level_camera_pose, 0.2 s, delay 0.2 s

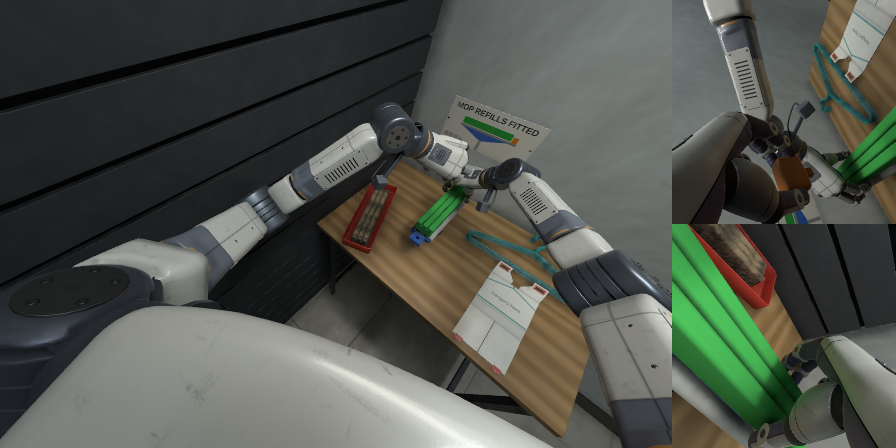R 421 568 546, 28 91 30, -74 0 68, 61, tips 22 5 127, 25 82 126, 3 82 126, -10 40 66, -22 39 60. L 270 371 435, 47 65 60, -79 0 61, 33, tips 20 -25 126, 26 -73 126, 3 -72 124, -10 -40 66, -21 -39 60. Base. Camera 708, 0 81 59, 100 0 0
R605642386528591530426500568061t500500500i500500500m500500500r500500500l500500500 L568593359547565560421500561033t500500500i500500500m500500500r500500500l500500500 B500500500

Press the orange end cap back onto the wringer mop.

R606634385528591530427500568096t494483496i499524498m502525499 L564614350544574550428497569018t504452478i497523493m501521492
